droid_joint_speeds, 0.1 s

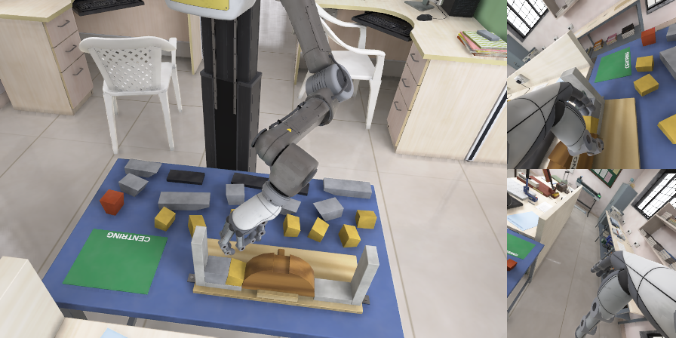R joints 44 106 -33 122 -93 60 -140, 488 -376 495, 0 0 -100, 100 0 0, 104, tips 9 -10 133, 25 112 135, 7 113 135, -11 113 131. L joints 20 39 -13 83 60 -62 -30, 647 401 103, -1 -1 -100, -79 61 0, 56, tips 13 -15 134, 25 -87 136, 6 -87 135, -11 -43 71. Torso joints 906. Base. Camera 1141 606 799, -70 -27 -66, -39 92 4

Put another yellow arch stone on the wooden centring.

[0.00, 0.00, 0.00, 0.00, 0.00, 0.00, 0.00, 0.00, 0.000, 0.000, 0.000, 0.000, 0.000, 0.000, 0.000, 0.000, 0.000, 0.000, 0.000, 0.000, 0.07, 0.22, -0.07, -0.19, 0.76, -0.39, -1.25, 0.46, 0.000, 0.000, 0.000, 0.000, 0.000, 0.000, 0.000, 0.000, 0.000, 0.000, 0.000, 0.000, 0.000, 0.000, 0.000, 0.00]
